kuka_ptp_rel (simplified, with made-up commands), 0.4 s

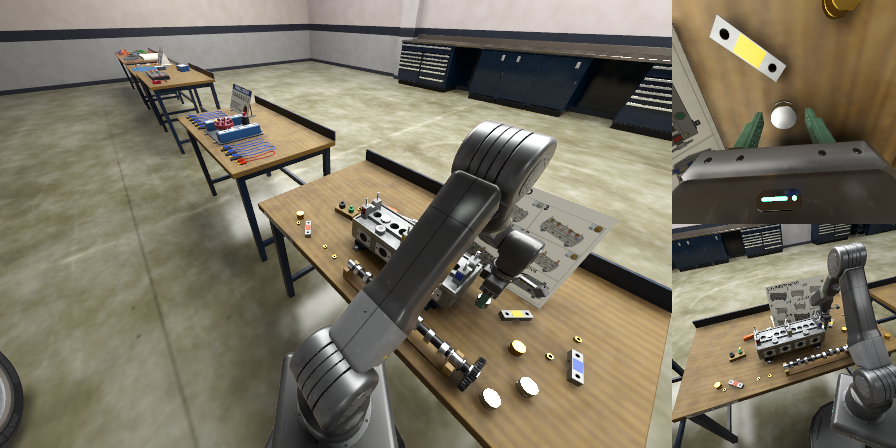R joints 54 52 80 0 48 -92, 322 -479 34, 0 1 -100, -61 79 1, 59. Torso joints 453. Base. Camera -85 -4 703, 75 -1 -66, -2 -100 0

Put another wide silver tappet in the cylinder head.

PTP_REL {A1 -0.09, A2 0.02, A3 0.21, A4 -0.20, A5 -0.38, A6 0.23}
GRIP(19.4)
